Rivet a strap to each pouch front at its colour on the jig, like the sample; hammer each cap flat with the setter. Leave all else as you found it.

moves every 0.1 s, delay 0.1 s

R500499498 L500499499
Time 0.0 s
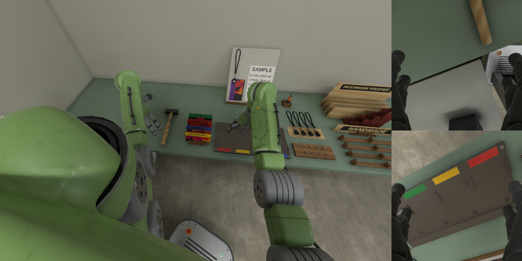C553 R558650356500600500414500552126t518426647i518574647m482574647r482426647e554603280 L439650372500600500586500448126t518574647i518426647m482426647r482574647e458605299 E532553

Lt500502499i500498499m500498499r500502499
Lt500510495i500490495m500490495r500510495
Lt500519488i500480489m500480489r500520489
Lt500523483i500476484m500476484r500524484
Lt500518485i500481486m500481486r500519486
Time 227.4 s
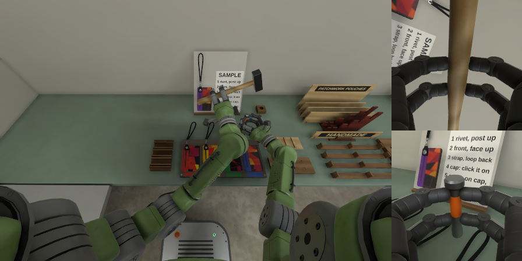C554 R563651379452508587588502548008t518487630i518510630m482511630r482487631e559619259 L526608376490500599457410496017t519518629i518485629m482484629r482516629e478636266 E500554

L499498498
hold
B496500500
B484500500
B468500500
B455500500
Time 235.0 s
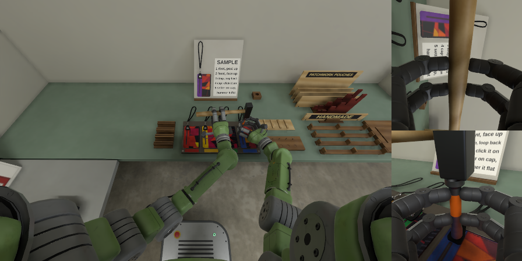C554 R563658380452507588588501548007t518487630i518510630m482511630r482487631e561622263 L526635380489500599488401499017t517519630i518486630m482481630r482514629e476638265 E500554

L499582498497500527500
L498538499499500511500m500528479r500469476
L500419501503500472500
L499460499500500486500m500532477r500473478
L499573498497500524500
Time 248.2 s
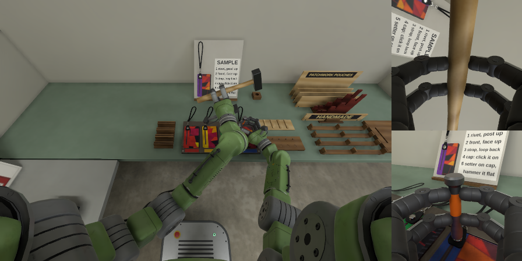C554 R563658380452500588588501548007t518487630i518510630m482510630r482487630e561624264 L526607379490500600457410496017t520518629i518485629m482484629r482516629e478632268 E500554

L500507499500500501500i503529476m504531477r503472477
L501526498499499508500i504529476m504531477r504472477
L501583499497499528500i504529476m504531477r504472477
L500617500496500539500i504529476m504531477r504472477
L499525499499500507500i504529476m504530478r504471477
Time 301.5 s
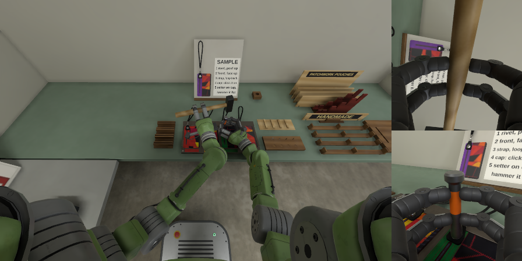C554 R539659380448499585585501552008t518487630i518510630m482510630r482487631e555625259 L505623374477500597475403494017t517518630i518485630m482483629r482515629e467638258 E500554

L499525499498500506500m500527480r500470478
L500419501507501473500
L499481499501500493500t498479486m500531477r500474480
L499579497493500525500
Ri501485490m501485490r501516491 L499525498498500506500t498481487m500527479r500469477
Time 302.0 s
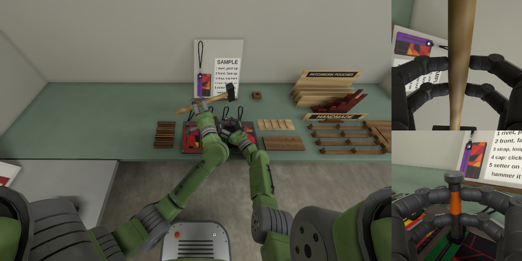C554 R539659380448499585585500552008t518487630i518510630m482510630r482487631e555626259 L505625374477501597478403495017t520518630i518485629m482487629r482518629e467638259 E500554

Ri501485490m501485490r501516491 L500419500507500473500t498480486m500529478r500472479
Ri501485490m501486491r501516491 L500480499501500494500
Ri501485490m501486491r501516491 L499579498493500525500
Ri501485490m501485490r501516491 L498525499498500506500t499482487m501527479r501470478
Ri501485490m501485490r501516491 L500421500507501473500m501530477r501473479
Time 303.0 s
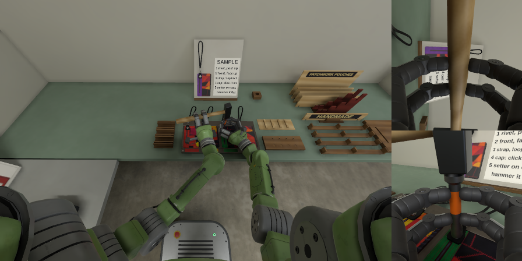C554 R539659380448498585585501552008t518487630i518510630m482510630r482487631e555625259 L504635374477501597489401498017t518519629i518486630m482482629r482514629e466639257 E500554

L500579498494500525500t499481488i501529478m501530478r501473480
Ri501485490m501485490r501516491 L499525499498500506500i501530477m501527479r501469477
Ri501485490m501485490r501516491 L500420500507500473500i501529477m501530477r501472478
Ri501485490m501486491r501516492 L499481498501500494500t499480487i501529477m501532477r501474480
Ri501485490m501486491r501516492 L499580497493500525500i501530477m501531477r501473479
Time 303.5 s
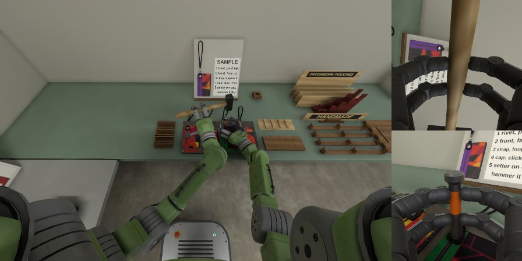C554 R539659380448499585585501552008t518487630i518510630m482510630r482487630e555625259 L505622374477500597475403494017t519518629i518485629m482484629r482515629e467638258 E500554

Ri501485490m501485490r501516491 L499525499498500506500t499482488i501530477m501527478r501470477
Ri501485490m501485490r501516491 L500420500507501473500i501530477m501530477r501472478
Ri501485490m501486491r501516491 L499482499501501494500i501529477m501532476r501474480
Ri501485490m501486491r501516491 L499579498493500525500i501530477m501531477r501473479
Ri501485490m501485490r501516491 L499525499498500506500i501530477m501527479r501469478
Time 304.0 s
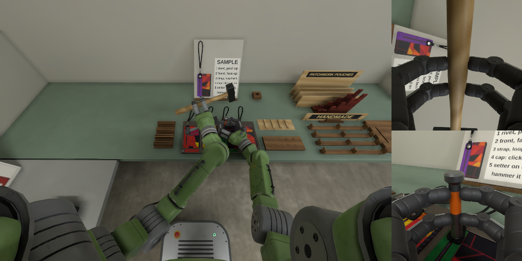C554 R539659380448499585585501552008t518487630i518510630m482511630r482487631e555626259 L505625374477501597478403495016t520517629i518485630m482487629r482518629e466638259 E500554

Ri501485490m501485490r501516491 L500420500507500473500i502529477m502530477r502472478
Ri501485490m501486491r501516492 L499481498501500494500i502529477m502532476r502474479
Ri501485490m501486491r501516492 L499579497493500525500i502529477m502531477r502473479
Ri501485490m501485490r501516491 L499526499498500506500i502530477m502527478r502469477
Ri501485490m501485490r501516491 L500420501507500473500i502529477m502530477r502472478
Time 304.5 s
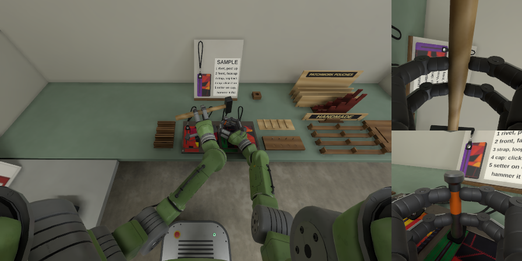C554 R539659380448498586586500552008t518487630i518510630m482511630r482487631e555626260 L504639374477502597493400500017t520518629i518485629m482485629r482516629e465639258 E500554

Ri501485490m501486491r501516491 L499480499501500494500i502529477m502532476r502474479
Ri501485490m501486491r501516491 L499581497493500526500i502530477m502531477r502473479
Ri501485490m501485490r501516491 L499540498497500511500i502530477m502527478r502469477
Ri501485490m501485490r501516491 L500430500506500476500i502529477m502529477r502472478
Ri501485490m501485491r501516492 L499405499507500468500i502529477m502531476r502473479
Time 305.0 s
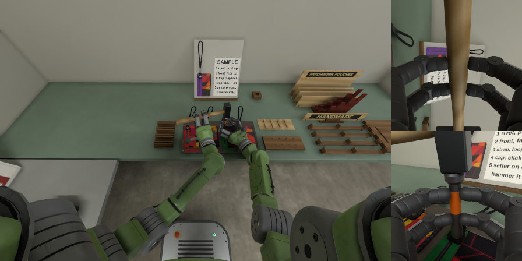C554 R539659380448498585585501552008t518487630i518510630m482510630r482487631e555626259 L505637374477501597491400499017t520518629i518485629m482484630r482515629e466639257 E500554

Ri501485490m501486491r501516492 L499427498506500475500i502529477m502531476r502473479
Ri501485490m501485491r501516491 L499465498503500487500i502529477m502530477r502472479
Ri501485490m501485490r501516491 L499487500i502529477m502530477r502472479
Ri501485490m501485490r501516491 L499499500i502529477m502530477r502472478
Ri501485490m501485491r501516491 Li503529477m502530477r503472478
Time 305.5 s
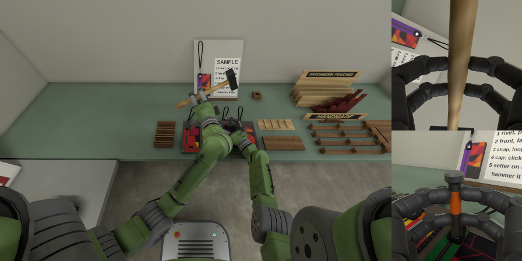C554 R539659380448498585585500552008t518487630i518510630m482510630r482487631e555626259 L504607374477501597458410491017t520518629i518485629m482484629r482515629e469635261 E500554

R499502498i501485490m501485491r501516491 Li503529477m503530477r503472478
R499495498i501485490m501485491r501516491 Li503529477m503530477r503472478
R499486498i501485490m501485490r501516491 Li503529477m503530477r503472478
R499480499i501485490m501485490r501516491 Li503529477m503530477r503472479
R499481499i501485490m501485490r501516491 Li503529477m503530477r503472479
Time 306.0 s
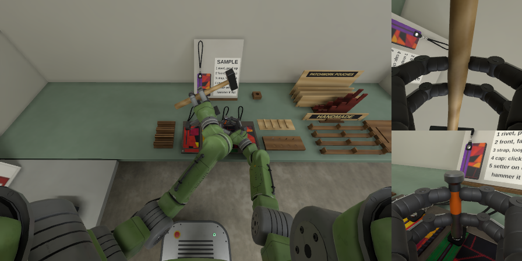C554 R539656379448499585585501552008t518487630i518510630m482510630r482487631e554625257 L504607373477501597458410491017t520518629i518485629m482484629r482515629e469635261 E500554

R499488498i501485490m501485490r501516491 Li503529477m503530477r503472478
Ri501485490m501485490r501516491 Li503529477m503530477r503472478
Ri501485490m501485490r501516491 Li503529477m503530476r503472478
Ri501485490m501485490r501516491 Li503529477m503530476r503472478
Ri501485490m501485490r501516491 Li503529477m503530476r503472478
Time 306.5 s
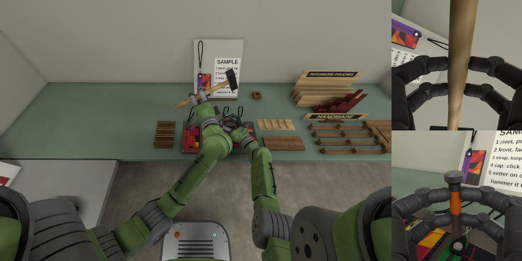C554 R539652379448499585585501552008t518487630i518510630m482510630r482487631e554623256 L504607373477501597458410491017t520518629i518485629m482484629r482515629e469635261 E500554

Ri501485490m501485490r501516491 Li503529477m503530476r503472478
R498498499i501485490m501485490r501516491 L498498498i503529477m503530476r503472478
R491499499i501485490m501485490r501516491e499498500 L491498496500499498500i503529477m503530476r503472478
R481499499i501485490m501485490r501516491e497498499 L482498495500497498500i503529477m503530476r504472478
R470500498500499500500i501485490m501485490r501516491e496500497 L472499493500496498500i504529477m504530476r504472478
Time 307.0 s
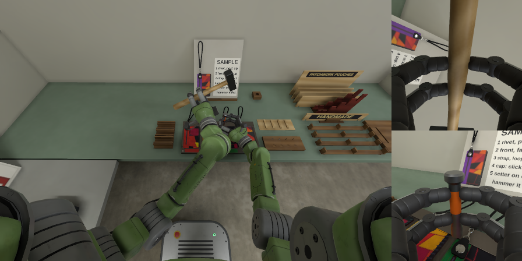C554 R536652379448499586586501552008t518487630i518510630m482510630r482487631e554623256 L502607372476501597458410491017t520518629i518485629m482484629r482515629e468636260 E500554

R463500498500498500500i501485490m501485490r501516491e495502497 L464499491500494498500i504529477m504530476r504472478
R462500498i501485490m501485490r501516491e495502498 L463498490500494498500i504529477m504530476r504472478
R465500498500498500500i501485490m501485490r501516491e496502499 L466498491501494499500i504529477m504530476r504472478
R473500498i501485490m501485490r501516491e497502501 L474498493501495499500i504529477m504530476r504472478
R482499499i501485490m501485490r501516491e498501501 L483499495i504529477m504530476r504472478
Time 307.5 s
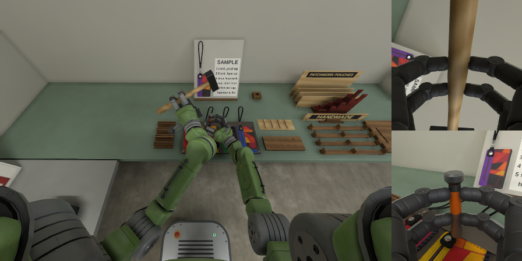C554 R518653379446499584584501554008t518487630i518510630m482510630r482487631e552624255 L484607368467502594459410487017t520518629i518485629m482484629r482515629e462637255 E500554

R491498499i501486490m501485490r501516491e499500501 L492498497500498498500i504529477m504530476r504472478
Ri501486490m501485490r501516491e500500500 Li504529477m504530476r504472478
Ri501485490m501485490r501516491 Li504529477m504530476r504472478
Ri501485490m501485490r501516491 Li504529477m504530476r504472478
Ri501486490m501485490r501516491 Li504529477m504530476r504472478
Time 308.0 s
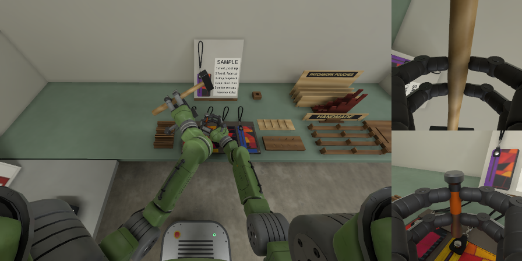C554 R514652379446499584584501554008t518487630i518510630m482510630r482487631e551624255 L481607368464502593459410487017t520518629i518485629m482484629r482515629e460637253 E500554

Ri501486490m501485490r501516491 Li504529477m504530476r504472478
R500500499i501486490m501485490r501516491 Li504529477m504530476r504472478
R499506499i501486490m501485490r501516491 Li504529477m504530476r505472478
R499512500i501486490m501485490r501516491 Li505529477m504530476r505472478
R499513500501500501500i501486490m501485490r501516491 Li505529477m505530476r505472478
R500511499i501486490m501485490r501516491 Li505529477m505530476r505472478
R500509498i501486490m501485490r501516491 Li505529477m505530476r505472478
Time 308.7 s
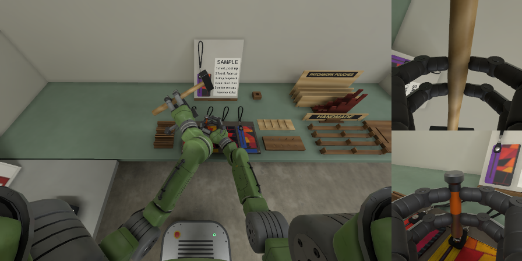C554 R514657379445498584584501555008t518487630i518510630m482510630r482487631e551626256 L481607368464502593459410487017t520518629i518485629m482484629r482515629e460637253 E500554

R500507499i501486490m501485490r501516491 Li505529477m505530476r505472478
Ri501486490m501485490r501516491 Li505529477m505530476r505472478
Ri501486490m501485490r501516491 Li505529476m505530475r505472477
Ri501486490m501485490r501516491 Li505529476m505530475r505472477
Ri501486490m501485490r501516491 Li505529476m505530475r505472477
